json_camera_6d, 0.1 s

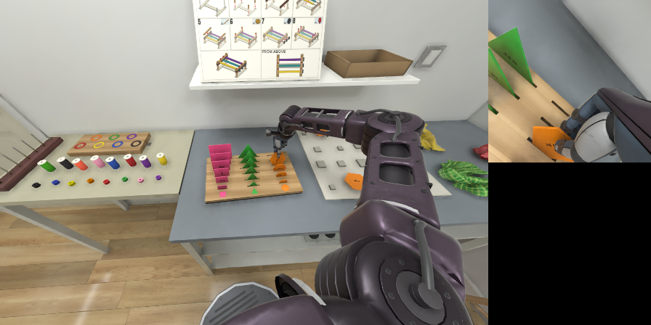R 145 -37 706, 6 88 47, -11 -47 88, 0, tips 13 28 104, 20 40 105, 5 40 104, -9 35 51, -18 34 46. Base. Head -28 47. Camera 557, 0 -68 -73
{"arm": {"position": [0.145, -0.037, 0.706], "rotation": [-0.992, 0.106, -0.064, -0.106, -0.467, 0.878], "gripper": 0.000, "thumb": [0.013, 0.028, 0.104], "index": [0.020, 0.040, 0.105], "middle": [0.005, 0.040, 0.104], "ring": [-0.009, 0.035, 0.051], "little": [-0.018, 0.034, 0.046]}, "base": [0.000, 0.000, 0.000], "head": [-0.489, 0.819]}

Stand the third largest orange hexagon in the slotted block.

{"arm": {"position": [0.146, -0.032, 0.699], "rotation": [-0.993, 0.104, -0.060, -0.111, -0.606, 0.788], "gripper": 0.000, "thumb": [0.013, 0.034, 0.102], "index": [0.020, 0.040, 0.105], "middle": [0.005, 0.038, 0.102], "ring": [-0.009, 0.035, 0.051], "little": [-0.017, 0.034, 0.045]}, "base": [0.000, 0.000, 0.000], "head": [-0.491, 0.819]}
